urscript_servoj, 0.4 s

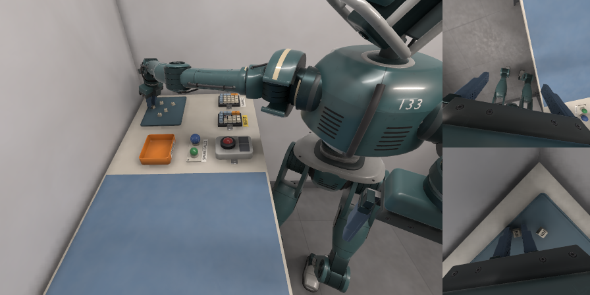R joints 84 74 110 48 92 64 -32, -16 -856 26, 1 -30 -95, -100 3 -2, 22. L joints 119 26 -92 96 -63 98 -108, 411 68 276, 0 0 -100, 0 -100 0, 110. Torso joints 373. Base. Camera 633 -68 586, -63 -39 -67, -50 87 -3
servoj([1.4609, 1.2860, 1.9269, 0.8362, 1.6028, 1.1122, -0.5670]) # right
rq_move(204) # right
servoj([2.0719, 0.4469, -1.6017, 1.6813, -1.0993, 1.7023, -1.8823]) # left
rq_move(0) # left
set_torso([0.373])
set_base([0.000, 0.000, 0.0000])

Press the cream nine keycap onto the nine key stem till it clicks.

servoj([1.4604, 1.2867, 1.9276, 0.8335, 1.6015, 1.1122, -0.5648]) # right
rq_move(227) # right
